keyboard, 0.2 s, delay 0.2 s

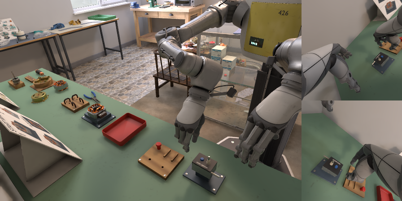R 91 459 452, -2 100 -1, -64 -2 -77, 19, tips 14 26 134, 17 75 135, 7 47 80, -11 43 71. L 231 360 341, 0 100 0, 85 0 53, 104, tips 9 10 133, 25 -112 135, 6 -113 135, -11 -113 131. Camera 587, -5 53 85, 100 8 0

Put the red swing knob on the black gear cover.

R> a32 f7 w27
